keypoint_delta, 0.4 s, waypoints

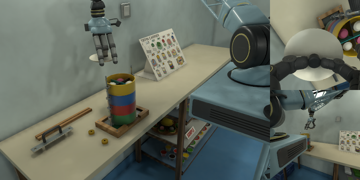R -163 297 968, 1 100 -3, 37 -4 -93, 22, tips 0 -25 158, 30 97 176, 0 20 159, -30 95 176. Base. Camera 592, -2 45 89, 100 4 0

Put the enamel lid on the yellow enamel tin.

R546496446506499485496500512t500507497i500500500m500489495r500500500 B500500500
